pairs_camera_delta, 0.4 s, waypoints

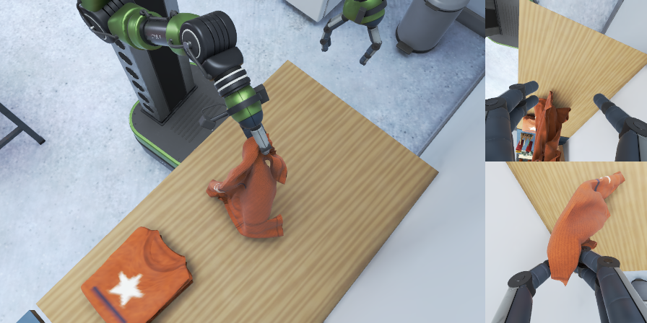R 39 -33 773, 33 60 73, -35 -65 68, 0, tips 0 -10 146, 12 7 146, -12 6 147. L 252 -271 945, -14 58 80, 89 43 -15, 80, tips 0 49 146, 12 -48 147, -12 -48 147. Base. Camera 1102, 1 -35 -94

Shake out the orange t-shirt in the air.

R: position x=+10 y=-38 z=-87 rotation rx=-6.4 ry=+6.2 rz=-2.3 thumb thumb_x=+0 thumb_y=+35 thumb_z=-23 index index_x=+0 index_y=-26 index_z=-15 middle middle_x=+0 middle_y=-27 middle_z=-16 | L: position x=-5 y=+6 z=-6 rotation rx=-7.4 ry=-4.0 rz=+1.5 grip=+1 thumb thumb_x=+0 thumb_y=+0 thumb_z=+0 index index_x=+0 index_y=+0 index_z=+0 middle middle_x=+0 middle_y=+0 middle_z=+0
